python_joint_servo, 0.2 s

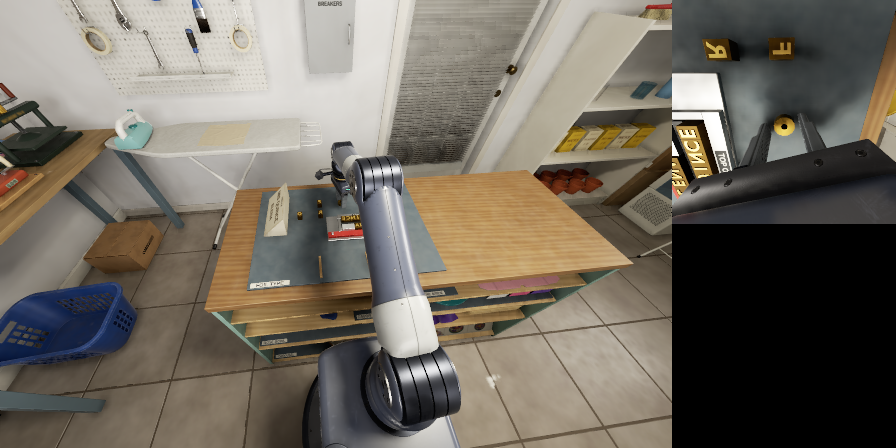R joints -4 65 41 0 74 -102, 693 48 23, 1 0 -100, 96 27 1, 41. Torso joints 512. Base. Head -6 49. Camera 20 145 655, 66 -7 -75, -11 -99 0
arm.servo_j([-0.074, 1.135, 0.712, 0.004, 1.288, -1.776])
arm.gripper.move(0.041)
torso.move(0.512)
base.move(0.000, 0.000, 0.000)
head.move(-0.111, 0.849)

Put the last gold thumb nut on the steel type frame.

arm.servo_j([-0.073, 1.134, 0.712, 0.004, 1.290, -1.777])
arm.gripper.move(0.014)
